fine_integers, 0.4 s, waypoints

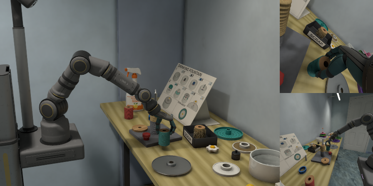R 553 -156 89, 0 0 -100, 96 -30 0, 47, tips 13 6 105, 18 65 105, 3 65 105. Base. Camera -48 -1522 722, 31 91 -28, 94 -33 0
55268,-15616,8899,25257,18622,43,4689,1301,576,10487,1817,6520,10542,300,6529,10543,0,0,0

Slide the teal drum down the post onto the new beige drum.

55867,-11077,24295,24263,19909,10,3280,1389,2667,10282,1754,5173,10317,327,5774,10388,10,-3,-5
